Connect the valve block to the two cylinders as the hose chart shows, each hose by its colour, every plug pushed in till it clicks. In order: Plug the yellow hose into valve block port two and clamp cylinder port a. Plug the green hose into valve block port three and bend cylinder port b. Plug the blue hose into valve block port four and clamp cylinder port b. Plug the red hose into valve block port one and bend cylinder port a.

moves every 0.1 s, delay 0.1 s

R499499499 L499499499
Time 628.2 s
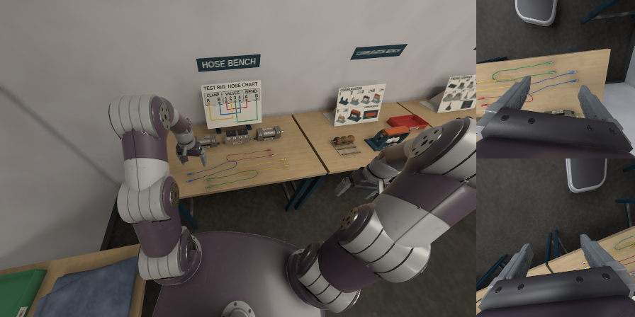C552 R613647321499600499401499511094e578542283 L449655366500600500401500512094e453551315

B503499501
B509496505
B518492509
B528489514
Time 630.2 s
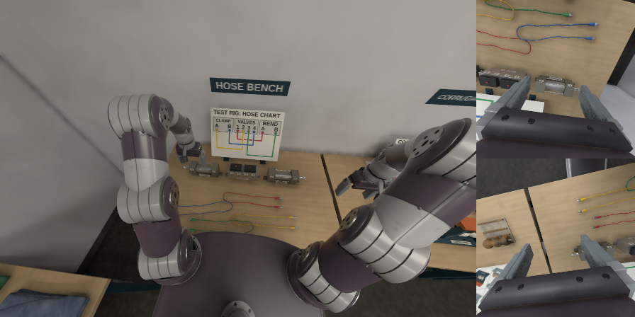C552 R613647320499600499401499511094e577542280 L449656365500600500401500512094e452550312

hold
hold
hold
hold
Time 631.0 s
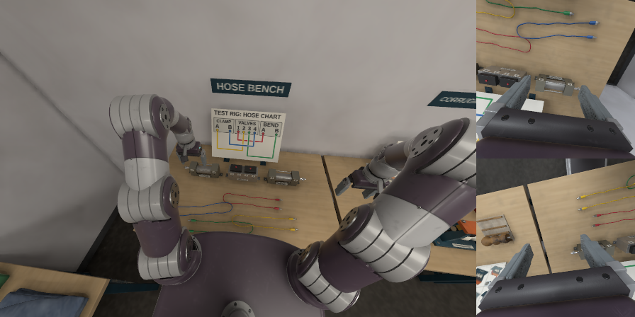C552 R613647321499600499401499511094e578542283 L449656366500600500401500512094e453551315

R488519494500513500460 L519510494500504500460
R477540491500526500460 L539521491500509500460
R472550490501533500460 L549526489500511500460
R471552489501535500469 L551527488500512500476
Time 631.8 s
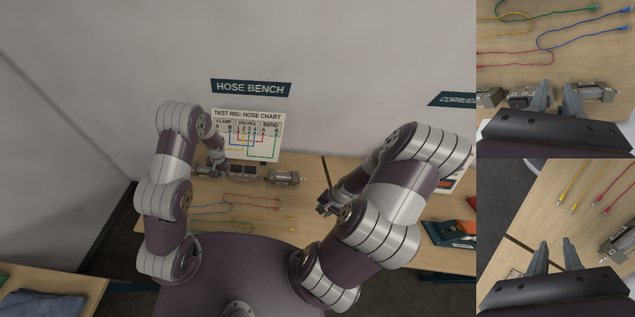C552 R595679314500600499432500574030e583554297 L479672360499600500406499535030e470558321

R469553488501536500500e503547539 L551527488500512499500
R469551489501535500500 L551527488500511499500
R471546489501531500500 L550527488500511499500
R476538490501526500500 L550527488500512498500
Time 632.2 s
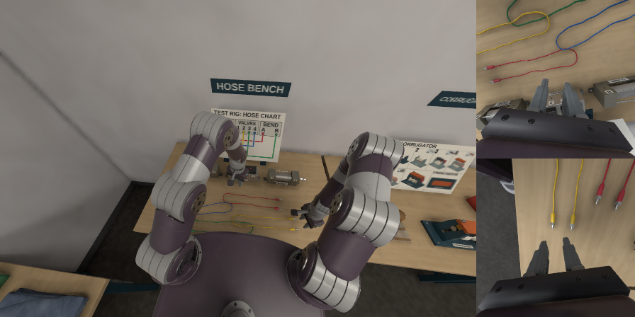C552 R581704308500600499486501599030e584574313 L504686354499600500415499552030e486567323

R486522493501515500500 L551527488500512498500
R495507497501505500500 L551527488500512499500
L551527488501512499500
R499499500 L550527488501512499500
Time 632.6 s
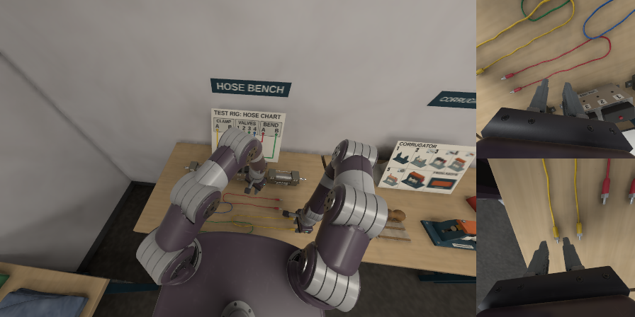C552 R576713306500600500505500600030e581587319 L526698350499600500425499567030e501579322

L546525489500511499500
L540521491500509498500
L523512494500505498500
L507503497
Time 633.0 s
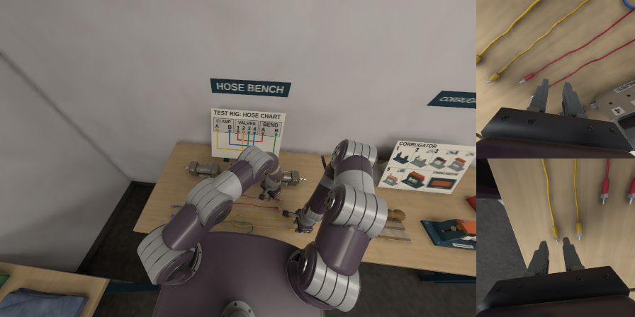C552 R576713307500600500505500600030e581587319 L544708346499600500436500577030e513593318

L501499499
hold
hold
hold
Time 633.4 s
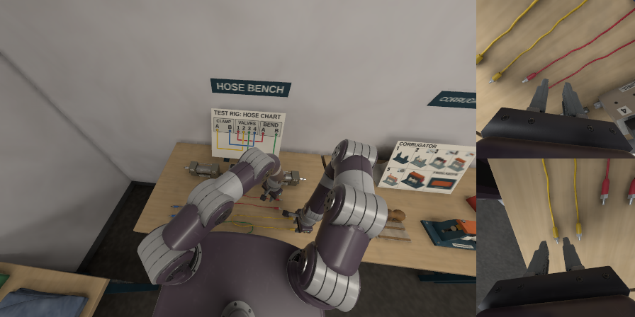C552 R576713307500600500504500600030e581587319 L545709346500600500436500577030e515595318

R499499499 L499499499
hold
L498498499
hold
L499499499
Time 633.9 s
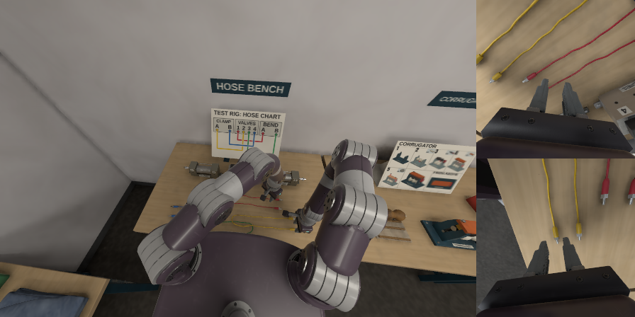C552 R576713307500600500504500600030e581587319 L545708345500600500436500577030e514595318

hold
R496503500
R491512500
R489518501
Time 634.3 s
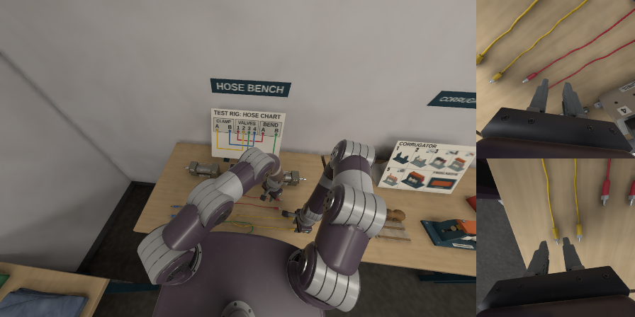C552 R575714307500600500505500600030e580587320 L545708345500600500436500577030e514595318

R491519500
R495513500501500501500
R498505499
hold
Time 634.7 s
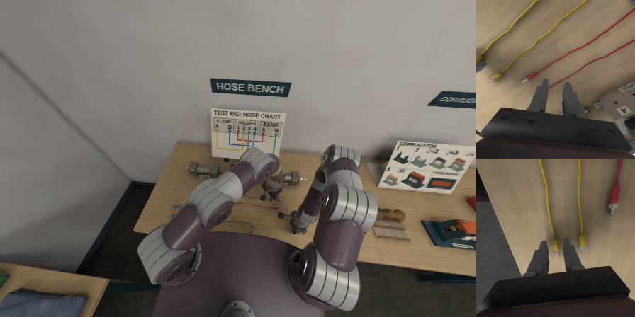C552 R572721307500600500505500600030e578596323 L545708345500600500436500577030e514595317

hold
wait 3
R499499500
hold
hold
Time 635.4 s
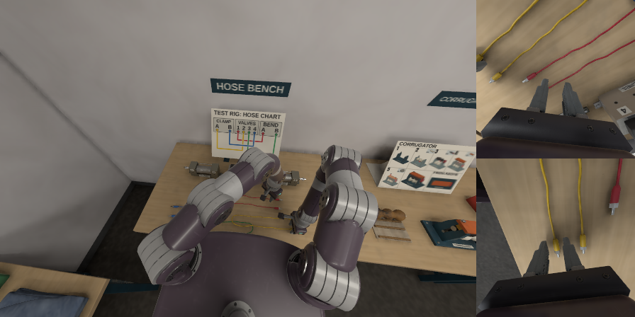C552 R572721307499600500504500600030e578596323 L545708345500600500436500577030e514595318

hold
R498500499
R499501499
R499502499
R499503499
R499503500
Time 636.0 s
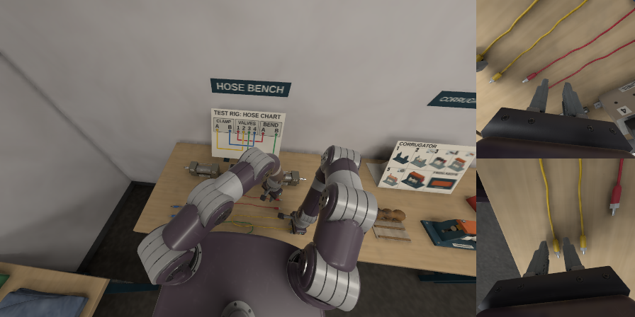C552 R572722307499600500505500600030e578597323 L545708345500600500436500577030e514595318

R499502500
R499502499
R499502499
R499502499
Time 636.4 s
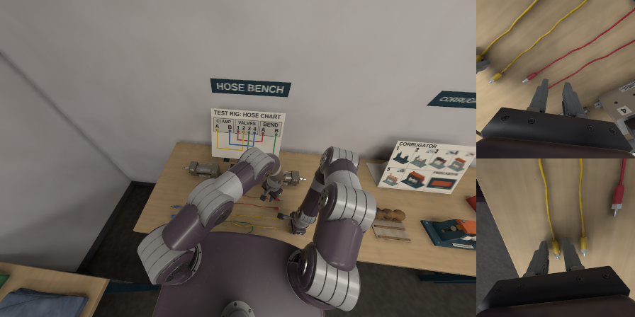C552 R572723307499600500504500600030e578598323 L545708345500600500436500577030e514595318

R499503499
R499503499
R499502500
R499502499
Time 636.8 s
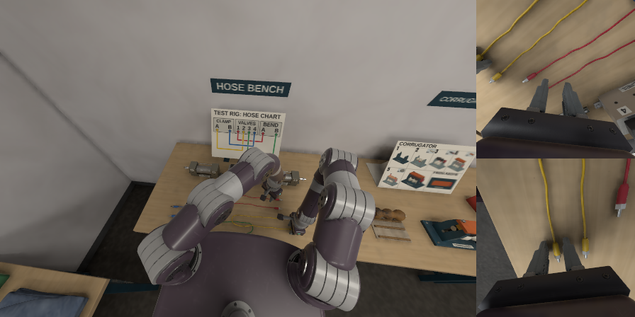C552 R572725307499600500504500600030e578600324 L545708345500600500436500577030e514595318

R499502499
R499499499
hold
hold
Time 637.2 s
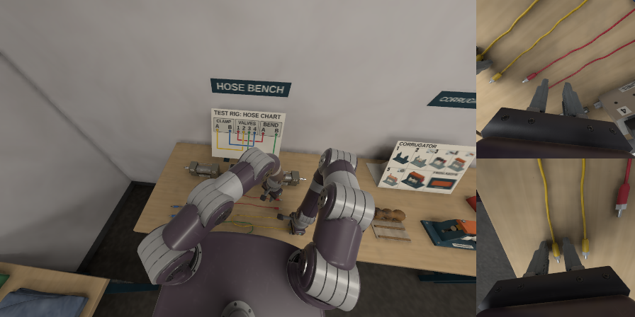C552 R572725307500600500504500600030e578600324 L545708345500600500436500577030e514595318

hold
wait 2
R499498499
R499496499
R500497498500500499500
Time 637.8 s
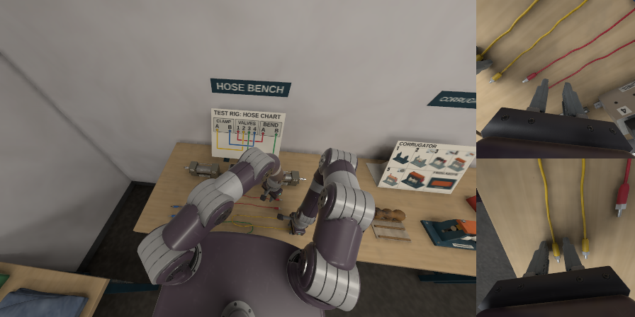C552 R572725307499600500504500600030e578600324 L545708345500600500436500577030e514595318

R501499498500499499500
hold
R500500499500500500470
hold
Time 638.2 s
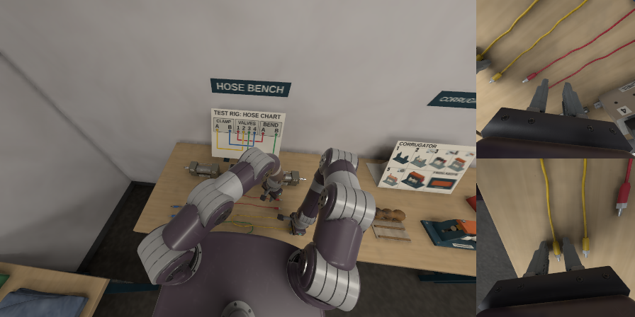C552 R572725307500600500504500600024e578600323 L545708345500600500436500577030e514595318

hold
hold
hold
hold
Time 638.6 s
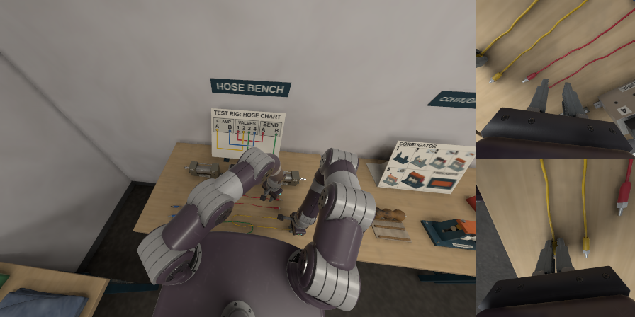C552 R572725307500600500504500600011e579600323 L545708345500600500436500577030e514595318

R499497499 L501499497500501500500
R500486498 L513498489500509500500
R502474493 L527497479500518500500
R508475478 L538498469501526500500
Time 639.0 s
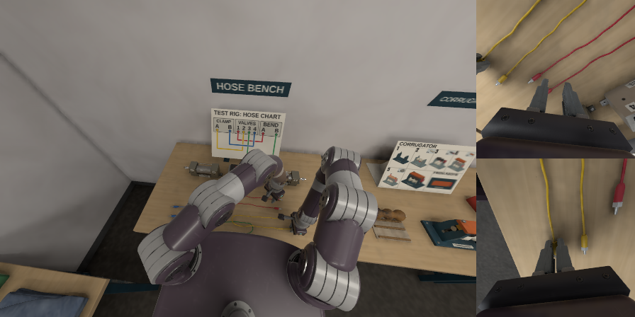C552 R573722306500600500504500600011e579597322 L548708343500600500441500580030e516595316

R515481462 L545500464501530500500
R520489453499500499500 L548505463500531500500
R520495452 L546509465499530499500
R516498460 L534511473499524499500
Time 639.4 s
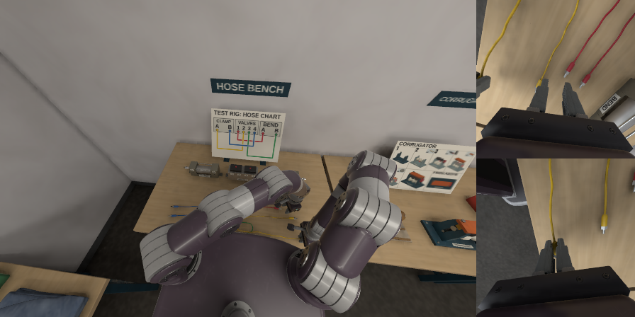C552 R580714291500600501504499600011e592591313 L569709328499600500484499599030e525601306

R511498470 L522510482500516499500
R505498483 L510506491500508499500
hold
L499499500
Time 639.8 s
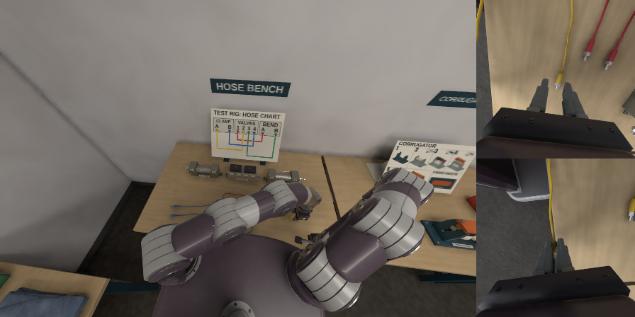C552 R584714281500600500504500600011e606593300 L577713321499600500505500600030e530610300

hold
hold
hold
hold
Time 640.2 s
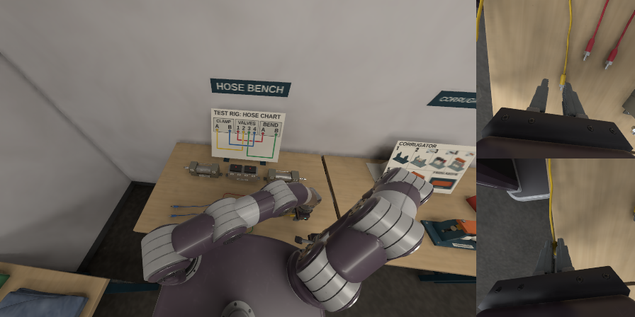C552 R584714281500600500504500600011e606593299 L578713321500600500505500600030e530610299

hold
hold
hold
R499499499
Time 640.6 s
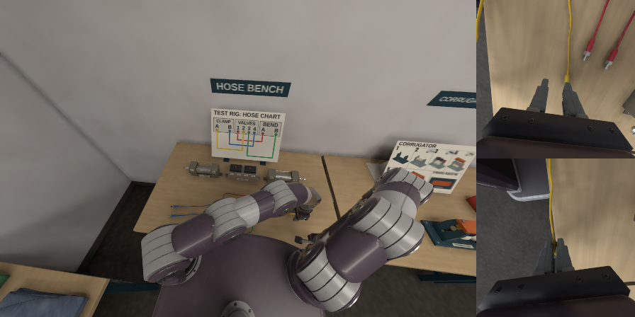C552 R584714281500600500504500600011e606593299 L578713321500600500505500600030e530610300

hold
hold
hold
L499506512500495500514
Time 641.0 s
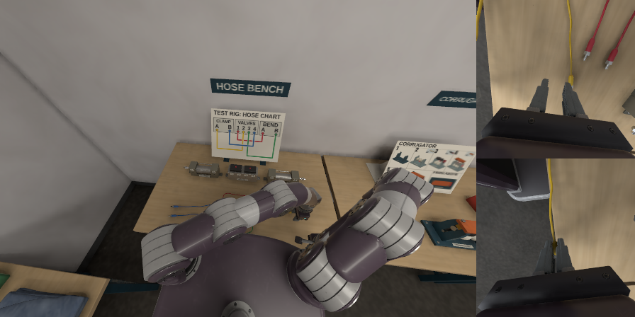C552 R584714281500600500504500600011e606593299 L578713321500600500505500600030e530610300

L499513524500490500500
L498519523500491499500
L498521514501494499500
L498517506
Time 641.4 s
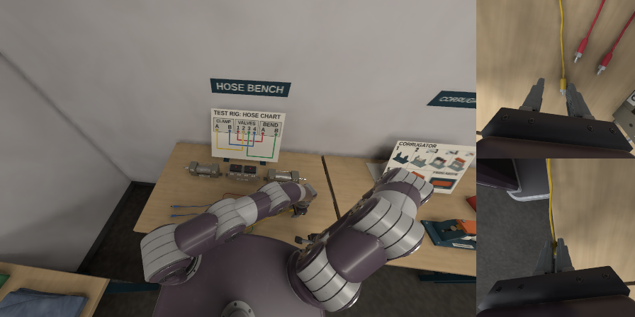C552 R584714281500600500504500600011e606593299 L577720329500600499494500600044e528619303

L499510501
L499505499
L499501499500500499460
L499500499500500500460
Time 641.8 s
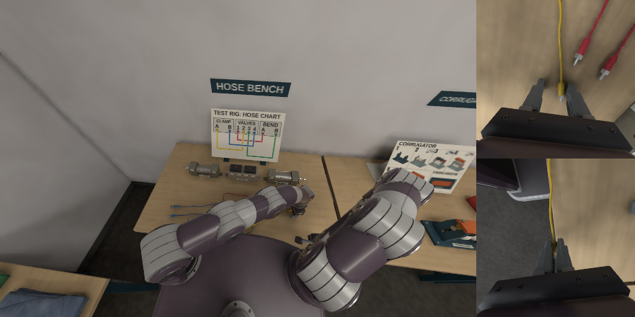C552 R584714281500600500504500600011e606593299 L577724330500600500492500600044e527626304

L499499499500500500460
L499499499500500500489
hold
hold
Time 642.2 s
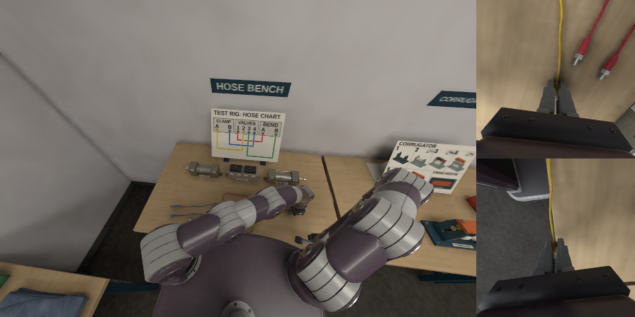C552 R584714281500600500504500600011e606593299 L577724330500600500492500600011e527627303

R501496499 L498496499
R510480498 L498482499
R519463496 L498466499
R521458495 L499451498
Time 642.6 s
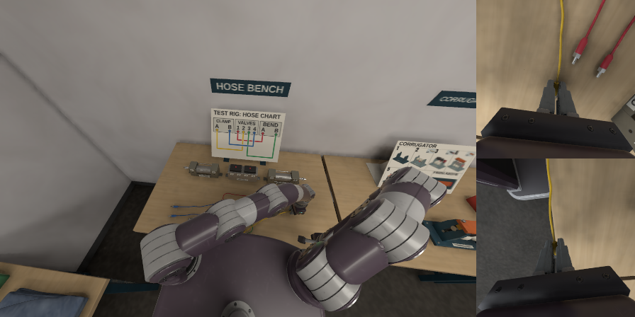C552 R587708280500600500503500600011e607588296 L577719330500600500492500600011e527623303

R518464495 L498444498
R510479497 L498451499
L498464500
L498480500
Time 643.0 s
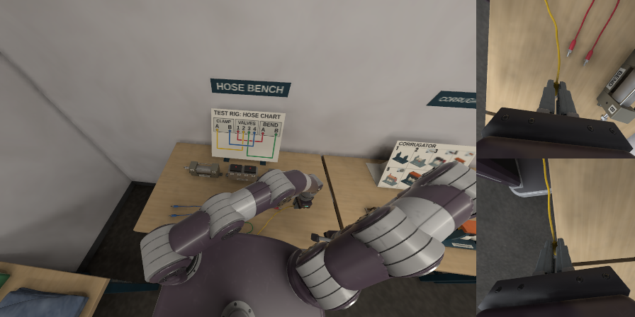C551 R594696280500600500504500600011e605570287 L577699331501600500492500600011e527602304

R499499500
hold
hold
hold
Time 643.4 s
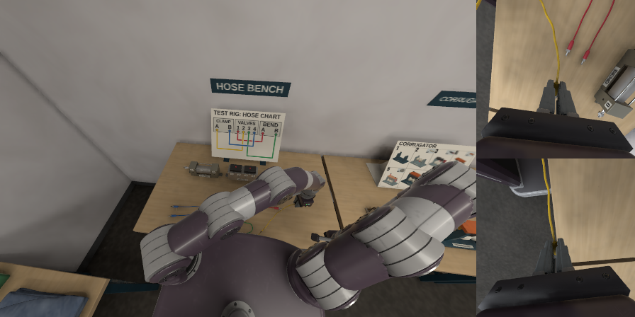C552 R594696280500600500504500600011e605570286 L577696330500600500492500600011e526598303

R499499499
hold
hold
hold
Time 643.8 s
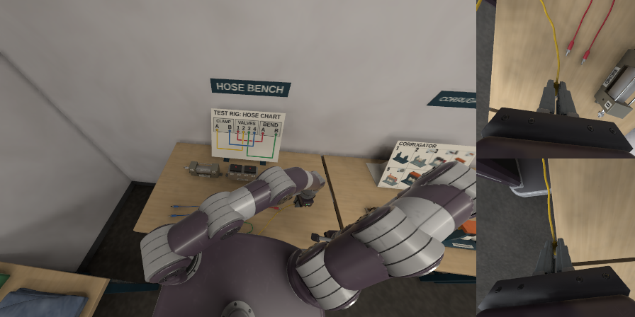C552 R594696280500600500504500600011e605570286 L577696330500600500492500600011e527598304

B500500501
L498498499 B502500510
B505500526
B507500542
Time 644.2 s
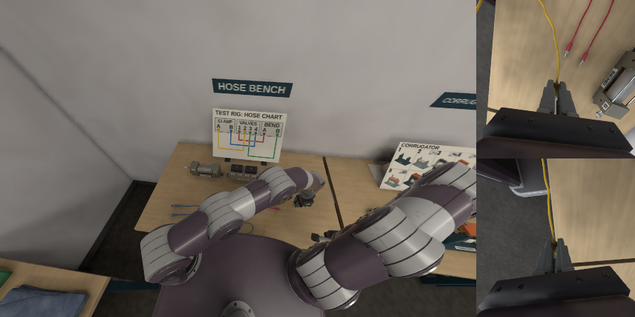C551 R594696280500600500504500600011e605570286 L577695331500600500492500600011e527598304

B509500551
B509500550
B507501540
B504501523
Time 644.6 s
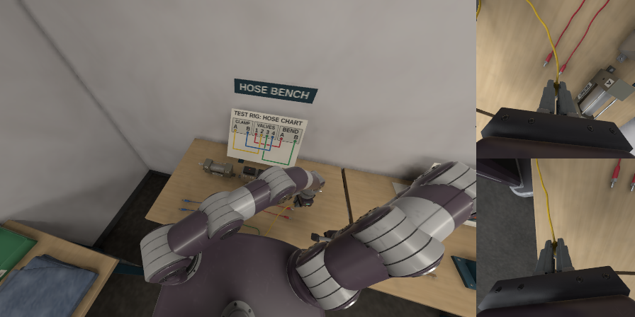C552 R594696279500600500504500600011e605570284 L577696330500600500492500600011e527598302

R499498497501500500500 L499498496
hold
hold
R499500500
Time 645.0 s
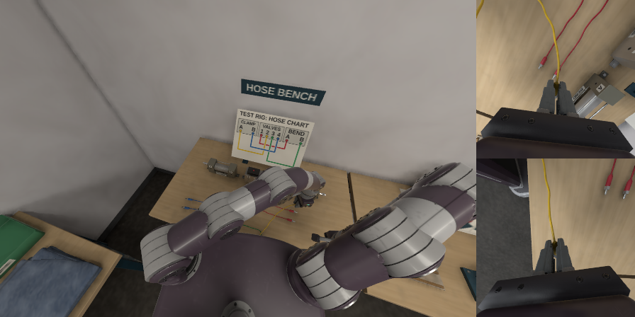C552 R594696280500600500504500600011e605570286 L577695330500600500492500600011e527598304

hold
hold
hold
hold
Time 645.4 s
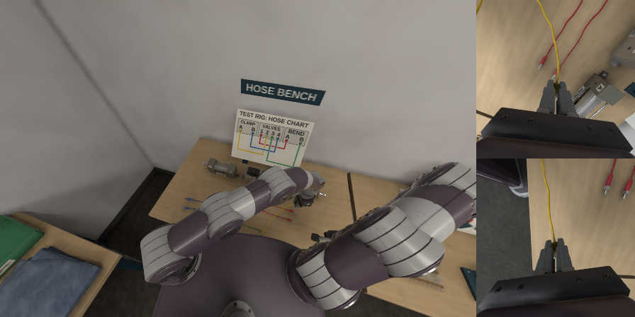C552 R594696279500600500504500600011e605570286 L577696330500600500492500600011e527598303

hold
hold
hold
hold
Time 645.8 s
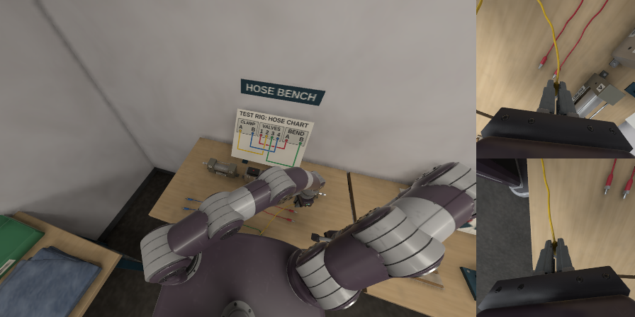C552 R594696280500600500504500600011e605570286 L577695330500600500492500600011e526598304

hold
hold
hold
hold
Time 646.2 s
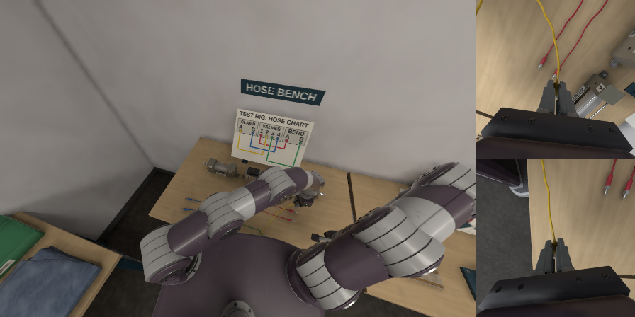C552 R594696280500600500504500600011e605570286 L577695330500600500492500600011e527598303

hold
hold
hold
hold
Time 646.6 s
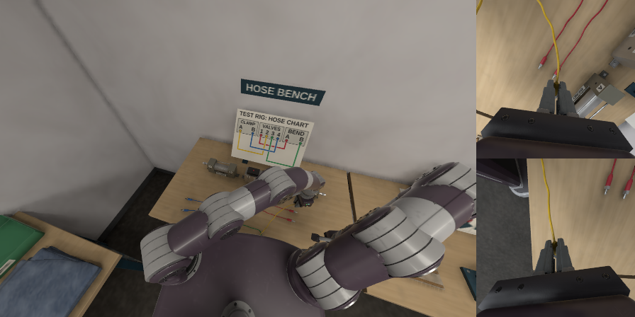C552 R594696280500600500504500600011e605570286 L577695330500600500492500600011e527598303

hold
hold
hold
hold
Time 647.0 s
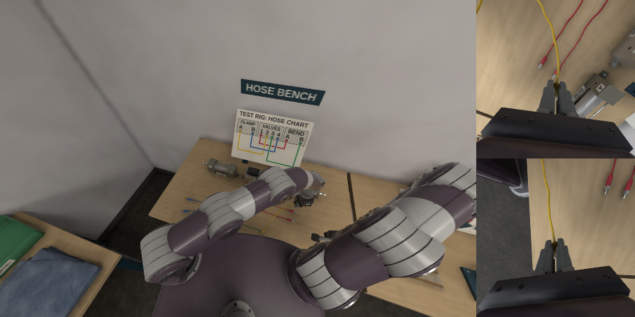C552 R594696280500600500504500600011e605570286 L577695330500600500492500600011e527598303

hold
hold
hold
hold
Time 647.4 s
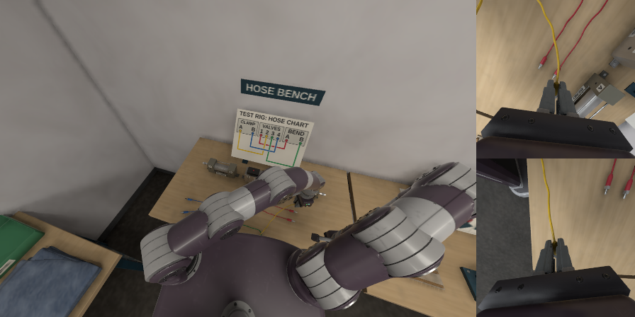C552 R594696280500600500504500600011e605570286 L577695330500600500492500600011e527598303

hold
R489498511500495500500 L480497507500495500500
R479496523500490500500 L459496514500489500500
R470494533500485500500 L445494520500486500500
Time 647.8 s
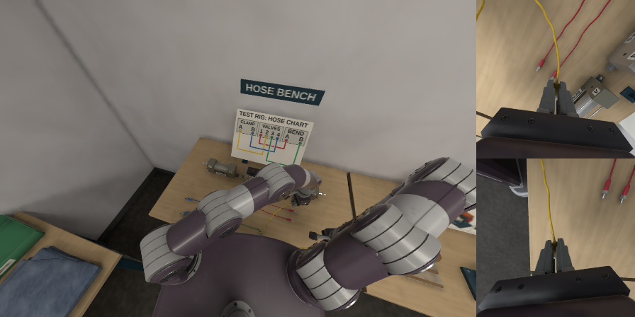C551 R591696283500600500499500600011e602570290 L571695333500600500487500599011e524596305

R464494539501482500500 L440494522500485500500
R463495541501482501500 L438494522500484501500
R464496541501482501500 L438496522500484501500
R464498540501481501500 L439498522500484501500
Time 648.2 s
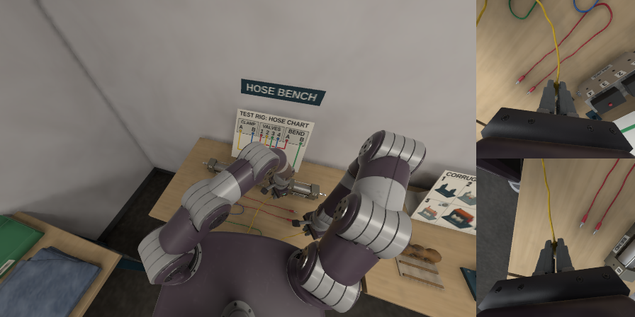C552 R577694299501600499474501597011e584567306 L547693342501600500465500594011e514583312

R463500539501481501500 L439500522500484501500
R463501540501482501500 L438502522500484501500
R462503540500482501500 L438504522500484501500
R462506539500482501500 L439506522500485501500
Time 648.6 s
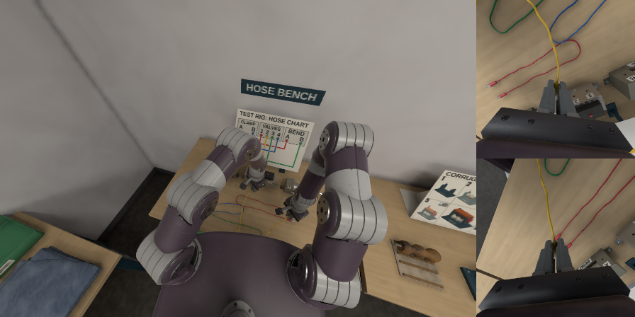C552 R562694316501600500449501586011e563567315 L521694352501600500443501582011e500577321

R463508538501482501500 L440508523500485501500
R463510538501482501500 L439510522500485501500
R463511538501482500500 L440512521501485501500
R462513537501483500500 L440514521501486501500
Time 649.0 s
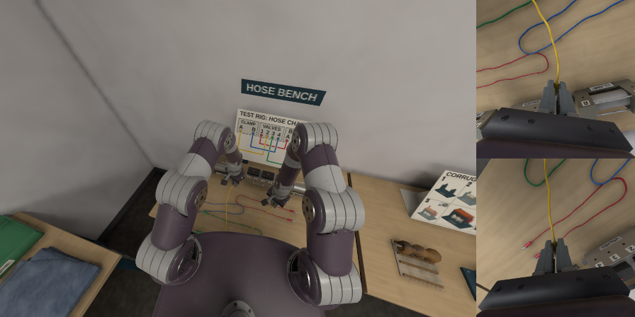C552 R546699332500600499428500569011e549571321 L495698362501600499426501568011e484579330

R462515535501483500500 L440515522501486501500
R464516535501483500500 L441516522500486501500
R467516535501484501500 L443516523500486501500
R474517535500485501500 L449517526501485501500
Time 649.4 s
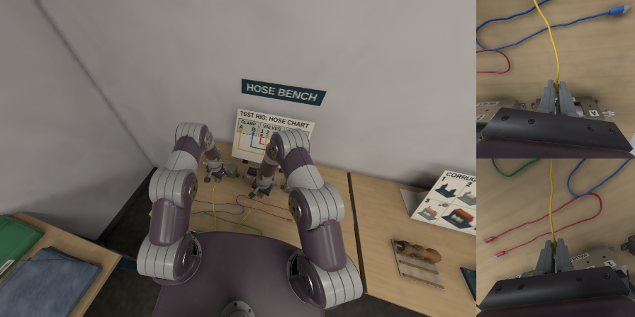C552 R531706348501600500413501549011e537581325 L470705371501600499414501551011e468585337

R482516534501486501500 L459518529501486501500
R491513528501489501500 L475517529501488501500
R498510520501492500500 L491513525501491501500
R502505511 L499506514501495501500
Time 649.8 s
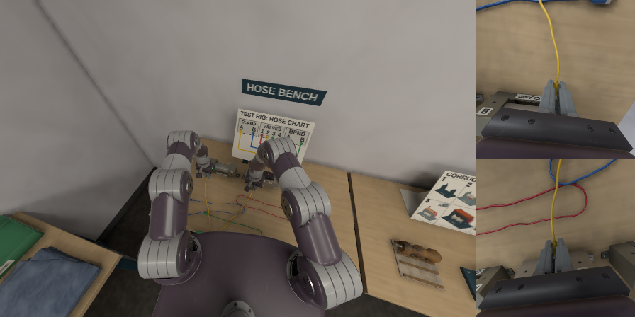C552 R524713361500600499405500532011e533593328 L455713383501600499406501533011e456597341

L501501504
hold
hold
hold
